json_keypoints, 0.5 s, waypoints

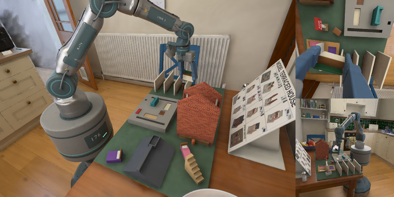R 443 465 917, 1 0 -100, -100 8 -1, 65. Base. Camera 774 -278 1341, -52 63 -57, 81 58 -9
{"arm": {"points": [440.8, 465.0, 1036.8, 484.8, 461.8, 917.5, 400.4, 468.6, 916.2]}, "base": [0.0, 0.0, 0.000]}

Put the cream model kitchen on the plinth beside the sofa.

{"arm": {"points": [422.5, 389.9, 1026.8, 451.5, 364.8, 907.0, 394.1, 414.5, 906.7]}, "base": [0.8, 0.3, 0.000]}
